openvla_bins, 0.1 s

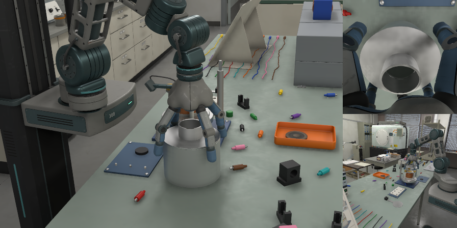R 48 64 1079, 4 92 39, 88 -22 42, 158, tips 0 -89 157, 88 0 157, 0 88 157, -89 0 157. Base. Camera 567, -4 -92 -39

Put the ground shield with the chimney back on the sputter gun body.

128 128 128 128 128 128 251 128 128 128 128 128 128 128 128 128 128 128 128 128 128 128
